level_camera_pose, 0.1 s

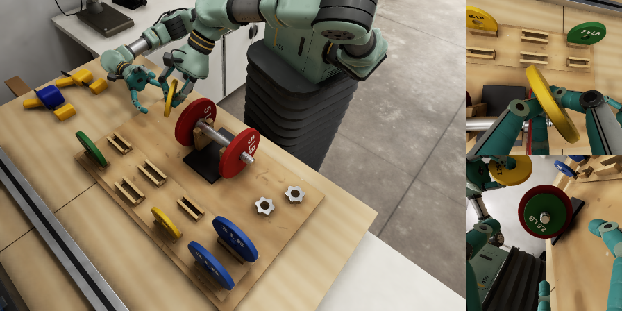R -244 633 713, 74 0 -67, 0 100 0, 122, tips 0 -69 147, 60 35 147, -59 35 147. L -148 508 541, -48 81 -33, -88 -44 20, 6, tips 0 10 144, -13 7 136, 7 -5 142. Base. Camera 738, 1 81 59, 100 -1 0
R439658428574500433500600500122t500500500i500500500m500500500 L463627385452581467412456520006t500500500i500500500m500500500 B500500500

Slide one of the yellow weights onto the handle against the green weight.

L461627396447577464416460538033t500478486i486508485m521521475
